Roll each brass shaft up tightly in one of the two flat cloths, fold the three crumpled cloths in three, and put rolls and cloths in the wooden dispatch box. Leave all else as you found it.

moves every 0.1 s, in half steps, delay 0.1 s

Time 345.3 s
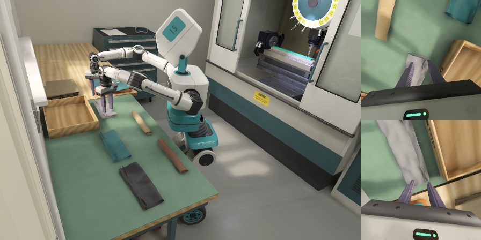C531 R369696645501600498400501503044e436624679 L399696594498600504452502412047e454620540

R504500501500536498500 L502500502500464500500
R502500502500536498500 L502502502502464500500e502490502
R502500502500536498500 L502502500502464498500
R502502502500536498500e502492498 L502500502502464498500
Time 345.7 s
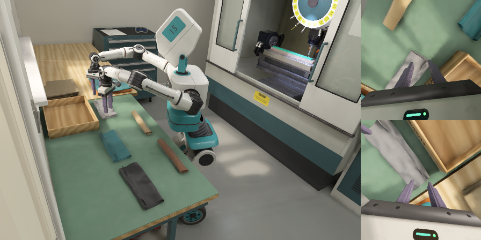C531 R370696645501600498405502531047e436623680 L400696595498600504479503402050e455618540

R502502502500536498500 L502500502502464498500
R502502500500536498500 L504502501500464500500
R502506502500536498500 L502506502500464500500
R503508504500536498500 L502510502502464498503e503494504
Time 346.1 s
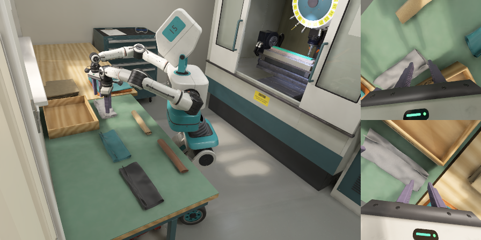C531 R371696645502600497417503556047e437622680 L400696595498600504508504400050e455617541

R502514502500536498500 L502514502502464498500
R502516502500536498500e500514510 L502514502502464500500
R502516502500532498500 L502516502502468500500
R502514502500528498500 L502514500500474498500e495516493
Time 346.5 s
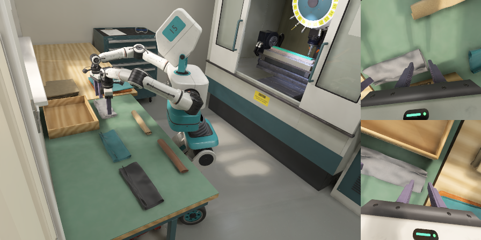C531 R371699646502600496436505577047e437623681 L401699595497600504535505407052e455616541

R502510502500520500500 L502510502500480498500
R500506500500512500500 L500506500502488500500
R500502500
hold
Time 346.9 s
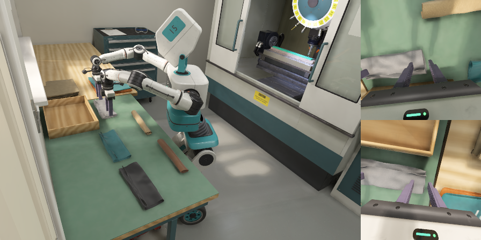C531 R371701646502600495450505586047e437624682 L401701595498600504550505413053e455618540

L500500500500500500500
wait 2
R500502500 L500502500
R500504500 L500506500
R500508500 L500510500
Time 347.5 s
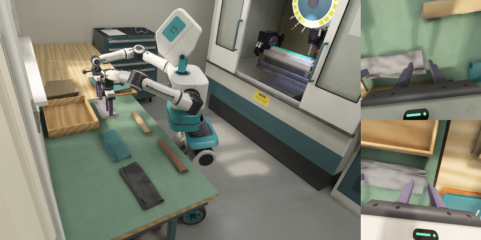C531 R372702646503600495450505586047e437624682 L401702595497600505550505413053e455618540

R500514500 L500514500
R500518500 L500516500
R500518500 L500518500
R500516500 L500516500
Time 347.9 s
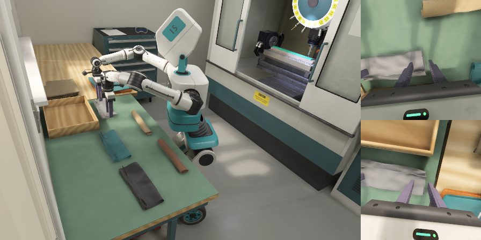C531 R372705646503600495450505586047e436626682 L401705595498600505550505413053e454620540

R500512500 L500512500
R500508500 L500508500
R500506500 L500506500
R500504500 L500504500
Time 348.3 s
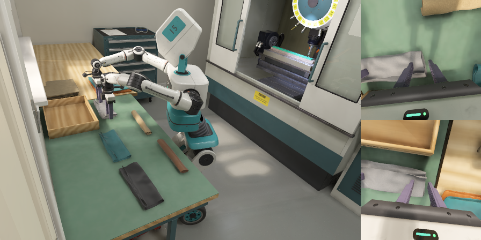C531 R372707646503600495450505586047e436627682 L401707595498600505550505413053e454621540

R500502500 L500504500
R500502500500500500497 L500502500500500500495
hold
hold
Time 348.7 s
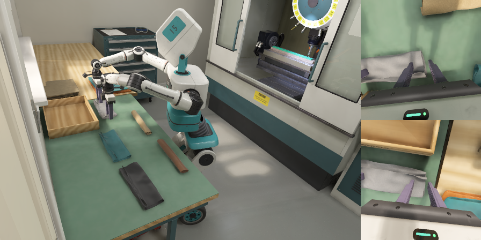C531 R372708646503600495450505586047e436627682 L401708595497600505550505413053e453622540

hold
R500502500500500500495 L500502500500500500494
R500502498 L498502502
R502502498500500500494 L499502504500500500494
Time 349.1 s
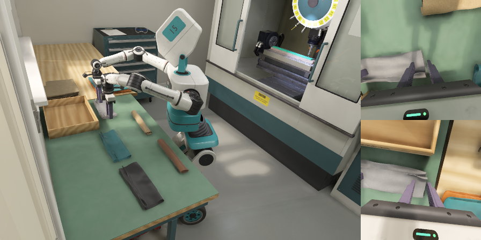C531 R372708646503600495450505586039e436627682 L401708595497600505550505413042e453622540

R503502495 L497502507
R501502496500500498495 L497502507500500500494
R503502493498500498500 L497502507
R503502493498500500494 L497502507502500502494
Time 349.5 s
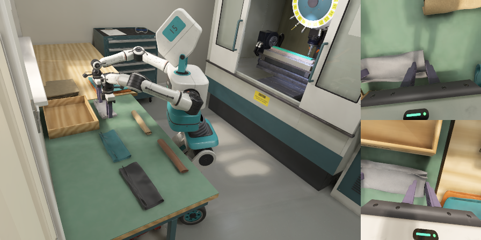C531 R372708645503600495450506586029e436627682 L401708596497600505550506413031e453622541

R503502493498500498500 L495502507
R503502493498500498494 L495502507502500502494
R503502493 L497502509
R503502495500500500491 L497502507502500500493
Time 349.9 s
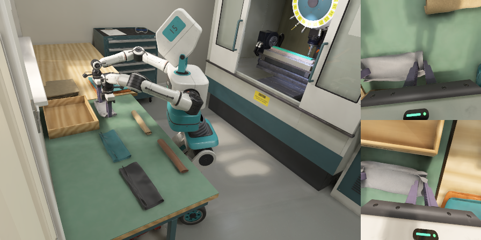C531 R373708644504600493450508586018e436627682 L400708597496600506550507414020e453622541

R503502495500500500491 L497502507
R503502493500500500493 L497502507500500500493
R503502491500500500493 L497502509500500500493
R505502491500498500494 L497502507500500500494
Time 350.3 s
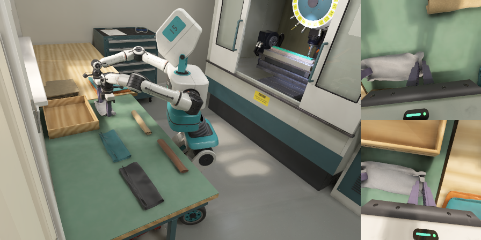C531 R373708643504600493451507587012e436627683 L399708599496600507550508414011e453623542

R505502493 L497502507502500500494
R503502495 L497502507
L497502505500500500500
R500502498 L497502505
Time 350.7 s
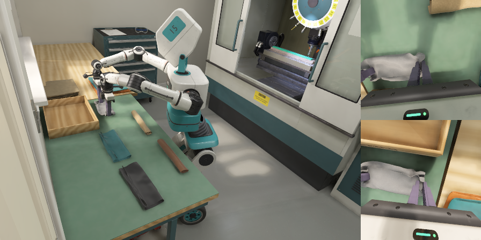C531 R374708642503600494450507586012e436626682 L399708600496600507550508414008e453624543

hold
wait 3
R500500500
R500498500 L498500502
R500496500 L498496502
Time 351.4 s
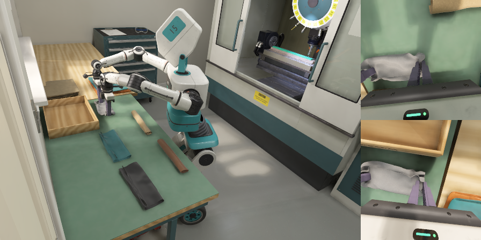C531 R374708642504600494450507586012e436626682 L398708600496600506550508414008e453624544

R500492500 L498492500
R500488500 L500488500
R500486500 L500486500
R500480500 L500480498e506484501
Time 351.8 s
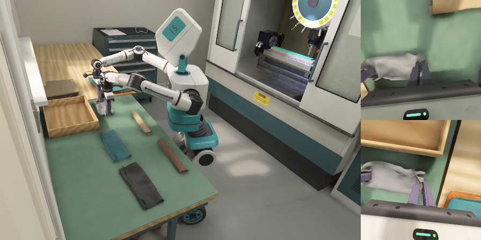C531 R374706642504600493450508586012e436626682 L398706600496600507550508414008e453623544

R500472500498500500500 L498472498498500502500
R500468498496500503500 L500468498499500504500
R499466496497502505500 L499466496499500504500
R499464494499502504500 L499464494497500505500
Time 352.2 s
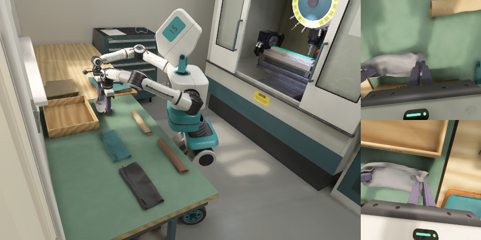C531 R374700642503600492450508586012e437624683 L398700600494600506550508414008e454619544

R499466494499500504500 L499464494497500505500
R499464492497500505500 L497464492497500505500
R496462489497500505500 L496462489497500505500
R491460485499500506500 L494462487499498504500
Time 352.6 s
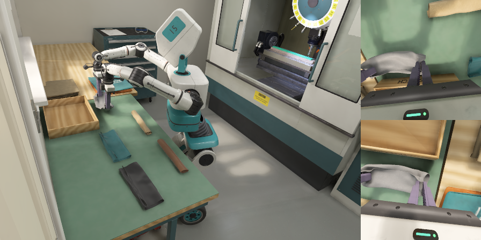C531 R374692640499600490450508586012e439620685 L398692598491599504549508413008e456615543

R491462483499500506500 L489462484499498506500e511474494
R491466483499500506500 L489466484499500506500
R489472486499500504500 L491472485499500504500
R492480489498500502500 L494482489498500502500
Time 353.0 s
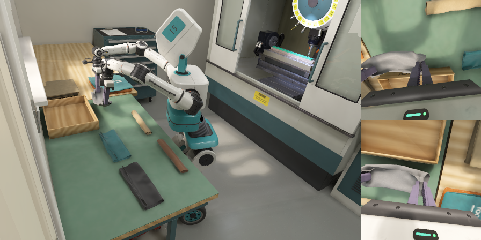C531 R372684637494599489450506586012e440617683 L396684595486599503550509414008e459610541

R495490493498500502500 L495488493
R498496498
R500498500
L500500500
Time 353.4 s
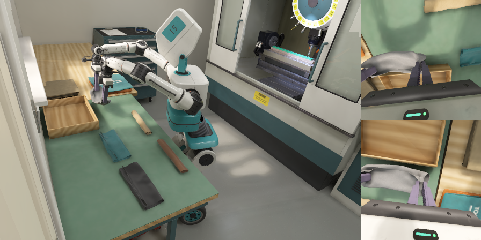C531 R371681635492599488450506586012e440616682 L395681593485599502549509414008e459609540

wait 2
R497496496 L498496498500500502500
R495492493500500502500 L495492493499500504500
R490486488499500506500 L491484485499500506500
R483480483497500509500 L486480478499500508500
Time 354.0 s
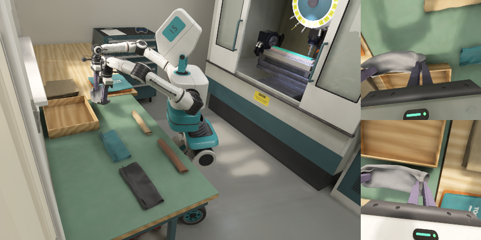C531 R370680634492599488450506586012e440615681 L394680593484599502549510414008e459608540

R475478476498500511500 L479480471497500509500
R470482471498500511500e495488474 L473482464495500509500
R467492465498502511500 L468490459496500511500
R462498460496502513500 L466498455496498513500
